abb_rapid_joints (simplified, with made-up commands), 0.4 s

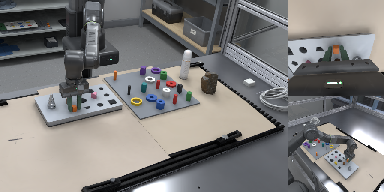R joints 24 64 42 0 74 -25, 675 -342 877, 1 0 -100, 2 -100 0, 27. Torso joints 435. Base. Camera 1816 -758 1732, -70 47 -54, 49 86 10
MoveAbsJ [23.8,64.1,41.8,0.2,73.7,-25.0], v10, fine, tool0;
g_MoveTo 26.7;
Set_torso [435.2];
Set_base [0.0,0.0,0.0];

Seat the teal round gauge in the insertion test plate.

MoveAbsJ [23.3,62.1,42.2,0.2,75.3,-24.5], v60, fine, tool0;
g_MoveTo 41.7;
Set_base [0.0,-0.1,0.0];
